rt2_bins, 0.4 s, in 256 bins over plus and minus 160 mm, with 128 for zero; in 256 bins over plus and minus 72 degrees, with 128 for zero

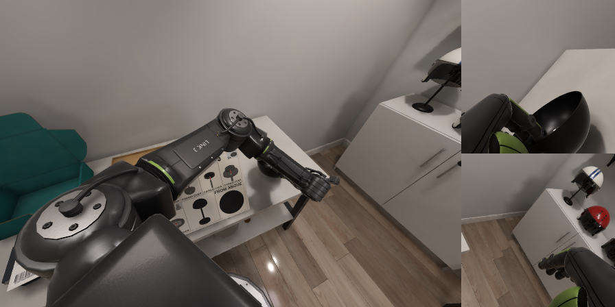R 545 -238 386, 0 0 -100, 100 0 0, 96, tips 15 -12 123, 21 106 124, 4 106 125, -13 107 122, -28 104 102. L 546 134 115, 15 34 -93, -66 -67 -35, 0, tips 14 -36 123, 23 -49 125, 4 -50 125, -11 -43 56, -22 -41 51. Base. Head 37 46. Camera 89 47 673, 55 41 -73, 60 -80 0

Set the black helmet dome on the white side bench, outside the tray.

0 128 128 128 128 128 128 0 128 128 128 128 128 128 128 128 128 128 128 128 128 128 128 117 97 95 122 119 122 255 129 127 129 128 129 128 128 128 128 128 128 128 128 128 128 128 128 128 128 128
